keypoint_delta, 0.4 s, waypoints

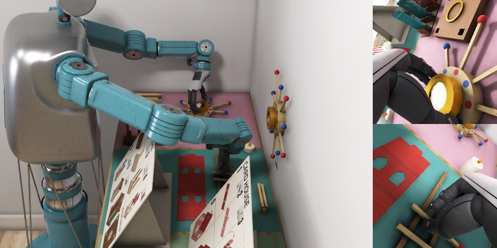R 135 1048 1400, -7 99 -14, -3 14 99, 3, tips 15 38 124, 21 55 126, 4 55 126. L 66 1028 1810, 23 97 -12, 47 0 88, 65, tips 15 -5 124, 21 -87 125, 4 -85 126. Base. Camera 1067, 1 52 85, 100 -1 0

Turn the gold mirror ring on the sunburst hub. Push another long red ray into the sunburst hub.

R503456518498502510500500501t502522491i499487494m501493496 L500500500492500485508500516t501477498i500514499m500507498 B500500500
